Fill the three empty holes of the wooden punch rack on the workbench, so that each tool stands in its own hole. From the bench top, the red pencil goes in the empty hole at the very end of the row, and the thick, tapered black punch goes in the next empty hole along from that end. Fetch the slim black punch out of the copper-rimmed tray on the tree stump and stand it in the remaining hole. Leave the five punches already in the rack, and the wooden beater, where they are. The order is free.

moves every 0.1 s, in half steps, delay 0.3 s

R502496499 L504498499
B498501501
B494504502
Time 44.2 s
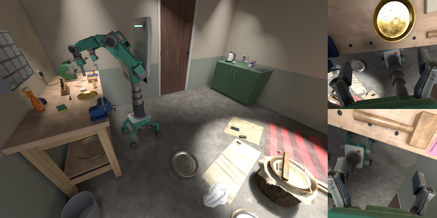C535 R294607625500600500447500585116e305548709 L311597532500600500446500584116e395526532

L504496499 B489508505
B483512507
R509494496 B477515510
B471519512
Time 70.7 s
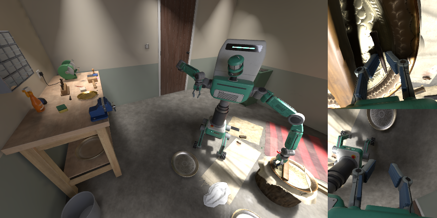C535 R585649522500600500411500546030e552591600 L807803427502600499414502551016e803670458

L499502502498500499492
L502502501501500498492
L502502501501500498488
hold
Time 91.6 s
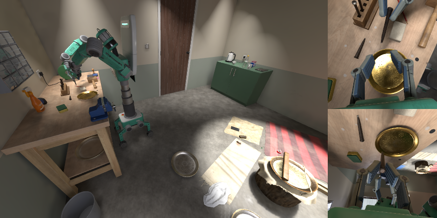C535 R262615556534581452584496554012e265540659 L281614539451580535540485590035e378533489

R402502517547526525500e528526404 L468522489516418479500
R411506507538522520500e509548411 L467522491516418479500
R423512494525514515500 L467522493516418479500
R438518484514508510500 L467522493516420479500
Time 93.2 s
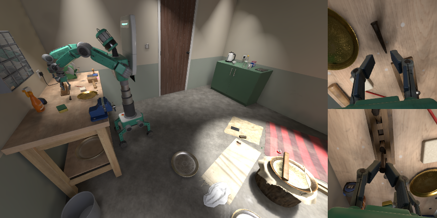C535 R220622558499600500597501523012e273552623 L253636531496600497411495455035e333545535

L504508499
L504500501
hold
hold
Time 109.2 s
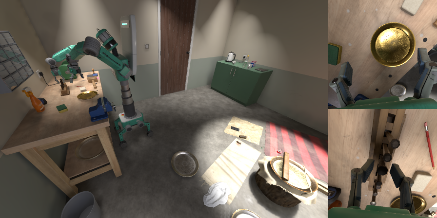C535 R213633570500600500583500555036e266554633 L288614533479598505523500597116e371533493

R561454551500492500489e523434554
R563492575501474498500e511444573
R550526592501454498500e494464583 L501496502
R527560602501432498500e473494586
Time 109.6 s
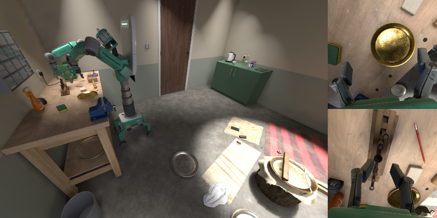C535 R215622571499600500583501556036e270545637 L288614533479598505523500597116e371533493

R506578601501420498500e459520582
R498586584501428498500e456536563
R498578562502448501500e463538540
R499558533502472501500
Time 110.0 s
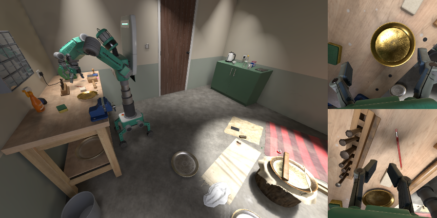C535 R226623587500600500568500573025e270535654 L288613532479598505523500597116e371533493

R503538513500488500500
R502516501
hold
hold
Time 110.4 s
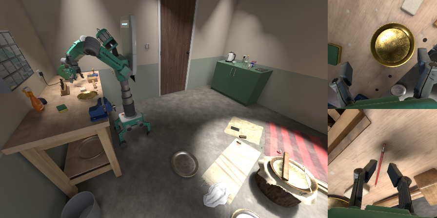C535 R226641603500600500528500596025e263541664 L288614533479598505523500597116e371533493

R504496501
R502498501
R502508501
R504522499500502500500
R504540499
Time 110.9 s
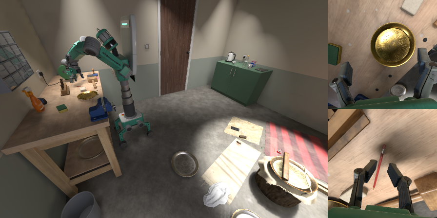C535 R226643603500600500526500596025e263542664 L288614533479598505523500597116e371533493

R504552499502502501500
R504552499
R504542499499502502500
R504526501
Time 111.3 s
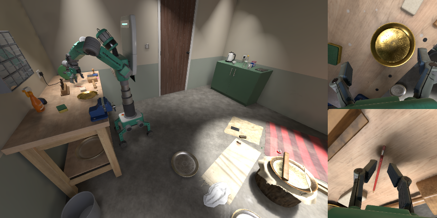C535 R226648603500600500527500596025e261544662 L288614533479598505523500597116e371533493

R504514501
R502504501
hold
hold
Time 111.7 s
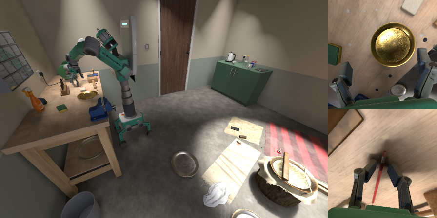C535 R226658603500600500528500596025e260548658 L288614533479598505523500597116e371533493

R502500501500500500490
R502500501500500500490
R502500501500500500490
hold
R502500501500500500482
hold
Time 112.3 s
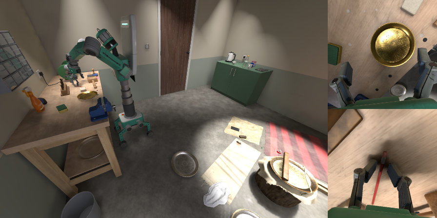C535 R226658603500600500528500596025e259548658 L288614533479598505523500597116e371533493

hold
hold
R502496501
R502482501e498502506
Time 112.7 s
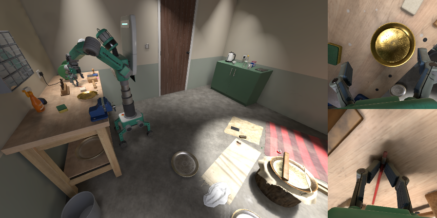C535 R226658603500600500528500596008e259548658 L288614533479598505523500597116e371533493

R502464501e503492513
R502436501496496501500e510478525
R502418501491492504500e514468541
R501418498477480510500e513470568
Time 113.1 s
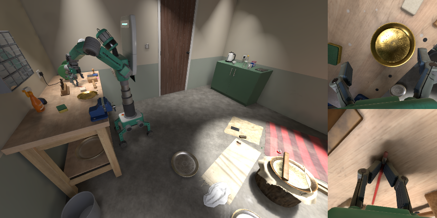C535 R226658603500600500528500596008e260548659 L288614533479598505523500597116e371533493

R497430497465468515500e509482591
R495440497455460523500e507496607
R491444494450458532500e505508613
R490444491452460541500e511510600
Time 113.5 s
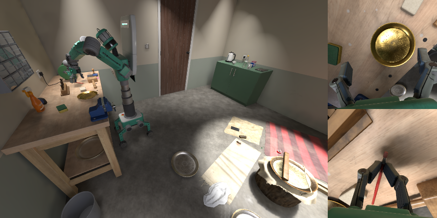C535 R226644602497600492521508597008e263541668 L288614533479598505523500597116e371533493

R488442491455464546500
R488450491466474541500
R490458491476484535500
R492464490482488530500
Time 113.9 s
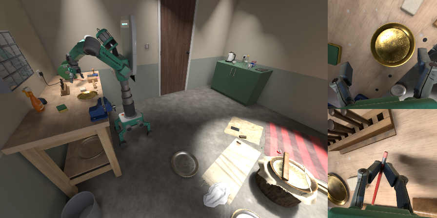C535 R225634601486591462493538592008e265541690 L288614533479598505523500597116e371533493

R497466489484490531500
R494466490485492533500
R490460491486494538500
R484458490485496540500
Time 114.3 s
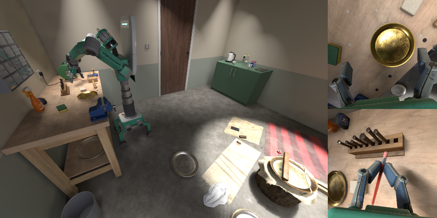C535 R221624600470572437463551577008e271535694 L288614533479598505523500597116e371533493

R480458490484498543500
R474456489485502556500
R468454487488508569500
R467456485494514577500
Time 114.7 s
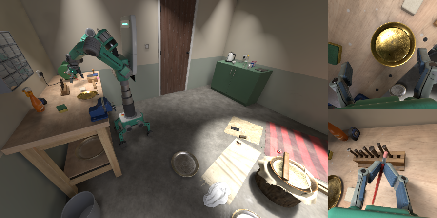C535 R219617598457556429446547570008e286520667 L288614532479598505523500597116e371533493

R465462482497520574500e499542388
R463476478500522562500e488552406
R461492475500518546500
R465512476501512529500
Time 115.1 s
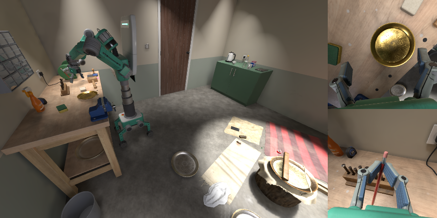C535 R212608595436526428432525569008e291522646 L288614533479598505523500597116e371533493

R474520481500506515500
R487520488
R495512497
hold
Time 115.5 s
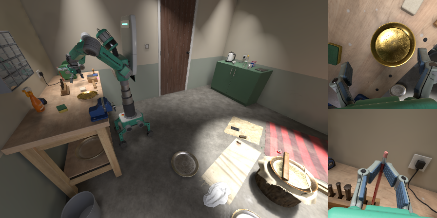C535 R204606590423501437437501577008e288531630 L288614532479598505523500597116e371533493

hold
hold
R504500501
R504502501
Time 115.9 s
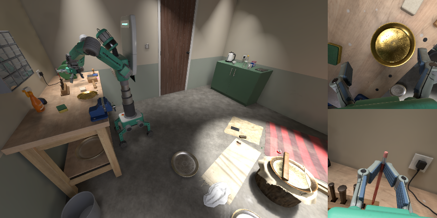C535 R202609589422499437437500578008e285535628 L288614533479598505523500597116e371533493

R505508503
R505512503
R503518503
R500522500501500498500
R497526497501500496500
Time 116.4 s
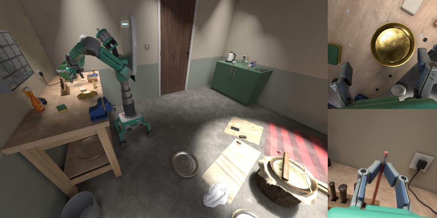C535 R203610589422500437437500578008e285536627 L288614532479598505523500597116e371533493

R493530496503500495500
R493532496503500495500
R493530496503500495500
R497524497503500497500
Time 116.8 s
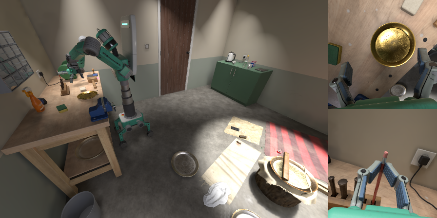C535 R202616589422501437437501578008e282539626 L288614532479598505523500597116e371533493

R500514500
hold
hold
hold
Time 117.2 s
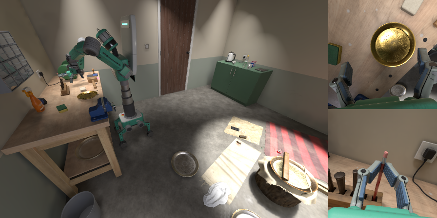C535 R201622587422505437437501578008e280543625 L288614532479598505523500597116e371533493

R501502502501500498518
hold
hold
hold
R502496501
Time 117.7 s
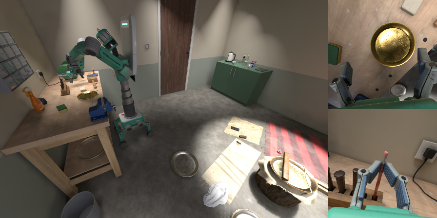C535 R201623587422505437437501578008e279543625 L288614532479598505523500597116e371533493

hold
R503494503
R510492509
R519484515500500500524
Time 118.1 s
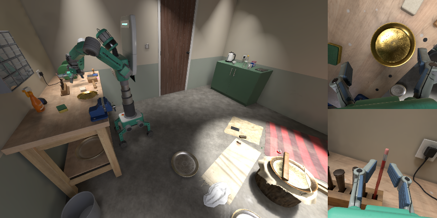C535 R201623587422506437437501578026e279543625 L288614532479598505523500597116e371533493

R534470528
R546454537
R549436540
R545426535e556440521
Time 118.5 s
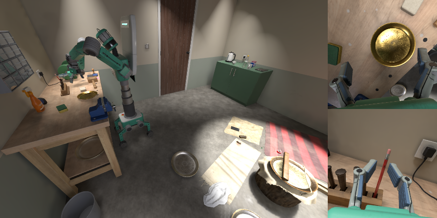C535 R202622589422506437437501578026e280542626 L288614532479598505523500597116e371533493

R535434526
R523452516
R510474509
hold
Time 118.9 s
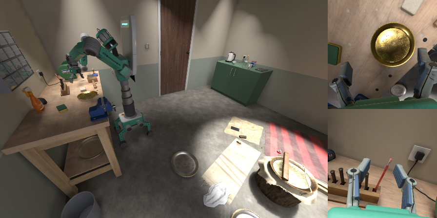C535 R211611596422506437437501578050e289530630 L288614533479598505523500597116e371533493

hold
hold
R501496502
R496502501499500498482
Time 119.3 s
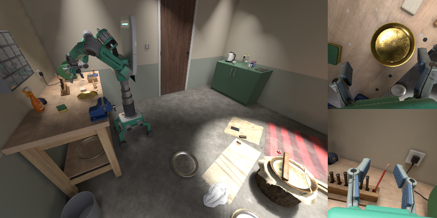C535 R214605598422506437437501578050e295526633 L288614532479598505523500597116e371533493

R484514498498500491500
R465534493494500482500
R443554487493498473500
R432564482491498471500
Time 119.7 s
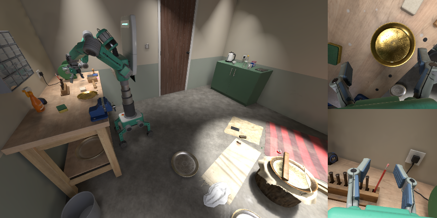C535 R213605598422506437437502578050e294526633 L288614533479598505523500597116e371533493

R435558479493498473500
R448544478494498482500
R461526477498500491500
R475514479
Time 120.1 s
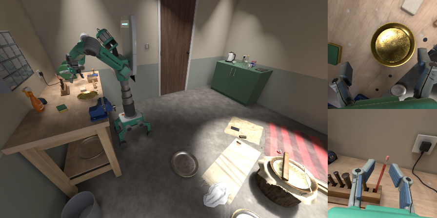C535 R201617595425517436438517577032e283531637 L288614532479598505523500597116e371533493

R484504481
R492500490
hold
hold
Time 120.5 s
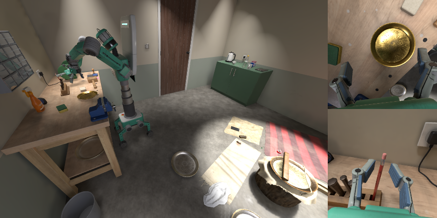C535 R193623590426520435439522576032e275538637 L288614533479598505523500597116e371533493

hold
R502496501500500500468
hold
hold
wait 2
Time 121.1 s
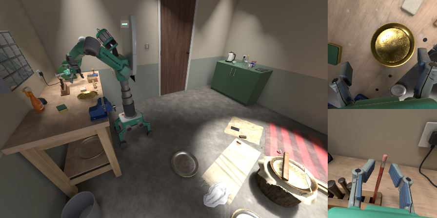C535 R192623589426520436439522576032e275539636 L288614533479598505523500597116e371533493

hold
R504496501499500502500
R508492500500500506500
R513490497503500511500
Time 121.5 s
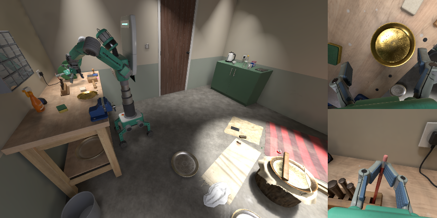C535 R192623589426520435439522576004e275539637 L288614533479598505523500597116e371533493

R518488496504500518500
R519490497505500522500
R521494499504500524500
R517496498503500519500
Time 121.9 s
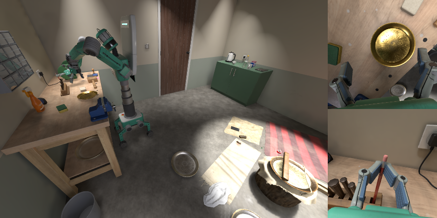C535 R193623589426519436439520576004e276539635 L288614533479598505523500597116e371533493

R511498499501500513500
R506498500500500506500
hold
hold
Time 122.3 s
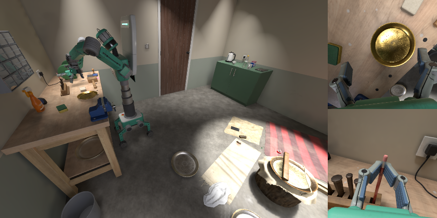C535 R197621588424510436436508577004e278541629 L288614533479598505523500597116e371533493

hold
hold
hold
R500498500
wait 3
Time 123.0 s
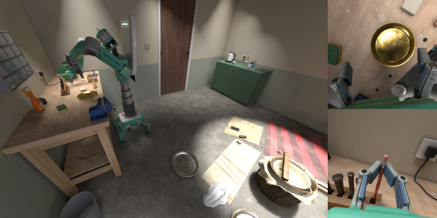C535 R198622588424507436436505577004e278542628 L288614533479598505523500597116e371533493

hold
R502500501500500500520
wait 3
R501496502
hold
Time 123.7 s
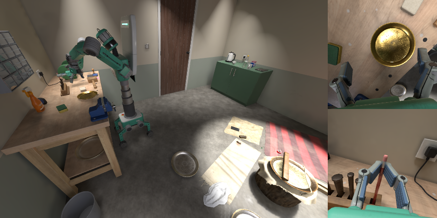C535 R197622588424507436436506577009e277542628 L288614533479598505523500597116e371533493

R503494503
R511492507
R521486516
R534474528e519476505
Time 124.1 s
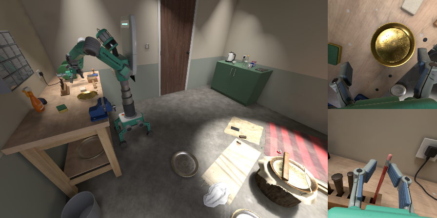C535 R197622588424507436436506577026e277542628 L288614533479598505523500597116e371533493

R544458537500500500524e530462510
R547436540
R546422537
R533430530
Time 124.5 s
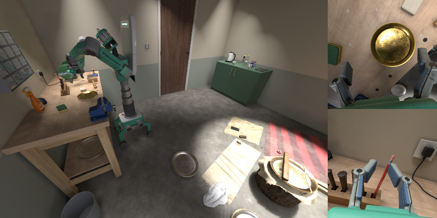C535 R202619592424507436436506577026e280539629 L288614533479598505523500597116e371533493

R522448518
R510472509
hold
hold
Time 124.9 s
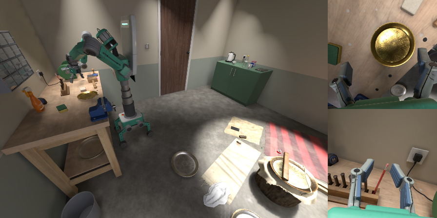C535 R210605598424507436436506577048e290527635 L288614533479598505523500597116e371533493

hold
hold
hold
hold
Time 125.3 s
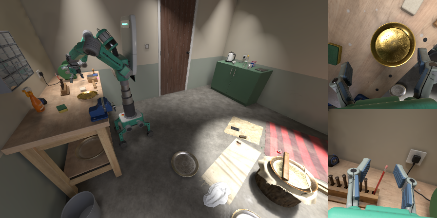C535 R211603599424507436436506577050e293524636 L288614532479598505523500597116e371533493

hold
hold
hold
hold
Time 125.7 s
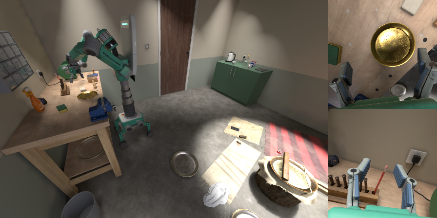C535 R211603599424507436436506577050e293525636 L288614533479598505523500597116e371533493

hold
hold
hold
hold
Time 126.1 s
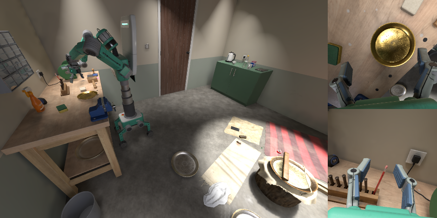C535 R211603599424507436436506577050e293525636 L288614533479598505523500597116e371533493

done
